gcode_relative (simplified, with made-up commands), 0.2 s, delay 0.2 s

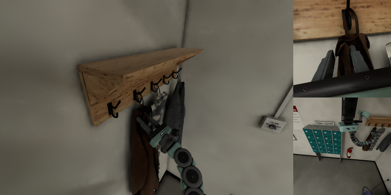R 768 191 1502, 43 84 33, 87 -49 11, 35. Base. Camera 307 27 1865, 85 26 -46, 29 -96 0

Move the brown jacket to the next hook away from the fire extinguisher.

G91 G1 X0.0 Y0.0 Z0.0 A0.0 B0.0 C0.0 S65.6
